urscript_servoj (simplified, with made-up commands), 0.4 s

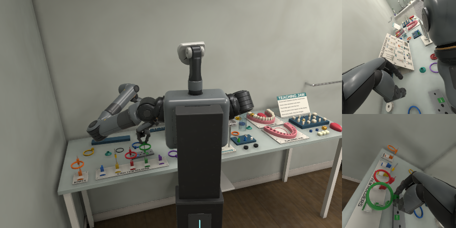R joints 63 3 -79 97 51 -56 19, 316 300 997, -5 1 -100, 4 100 1, 0, tips 18 34 123, 24 56 124, 6 45 63, -14 43 56. L joints 0 65 10 127 88 -78 -21, 469 299 1107, 0 0 -100, -59 81 0, 13, tips 17 -26 123, 25 -67 125, 6 -44 75, -13 -41 67. Torso joints 767. Base. Camera -1023 80 1754, 92 3 -40, 1 -100 -4
right: servoj([1.0989, 0.0450, -1.3780, 1.6908, 0.8964, -0.9849, 0.3379])
right: rq_move(255)
right: set_thumb([0.018, 0.034, 0.123])
right: set_index([0.024, 0.056, 0.124])
right: set_middle([0.006, 0.045, 0.063])
right: set_ring([-0.014, 0.043, 0.056])
left: servoj([0.0018, 1.1362, 0.1742, 2.2131, 1.5435, -1.3614, -0.3697])
left: rq_move(221)
left: set_thumb([0.017, -0.026, 0.123])
left: set_index([0.025, -0.067, 0.125])
left: set_middle([0.006, -0.044, 0.075])
left: set_ring([-0.013, -0.041, 0.067])
set_torso([0.767])
set_base([0.000, 0.000, 0.0000])

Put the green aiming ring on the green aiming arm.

right: servoj([1.0941, 0.0423, -1.3841, 1.6824, 0.8919, -0.9797, 0.3376])
right: set_thumb([0.023, 0.060, 0.112])
right: set_index([0.022, 0.031, 0.111])
right: set_middle([0.006, 0.044, 0.064])
right: set_ring([-0.013, 0.043, 0.056])
left: servoj([0.0027, 1.1363, 0.1736, 2.2120, 1.5438, -1.3616, -0.3701])
left: rq_move(222)
left: set_index([0.026, -0.067, 0.125])
left: set_middle([0.006, -0.044, 0.074])
left: set_ring([-0.013, -0.040, 0.066])
set_base([0.000, 0.000, -0.0004])
